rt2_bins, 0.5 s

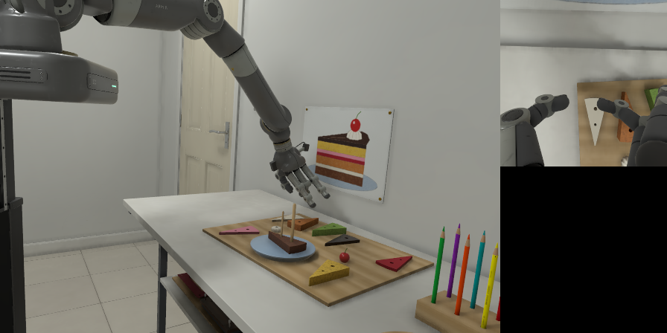R 679 500 91, 36 21 -91, 45 -89 -3, 45, tips 0 -36 160, 30 125 157, 0 32 160, -30 124 157. Base. Camera 403 -747 365, 8 99 -15, 100 -8 6

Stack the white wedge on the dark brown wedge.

0 129 130 119 128 128 130 180 128 128 127 128 127 128 128 129 129 128 128 128 128 128 128
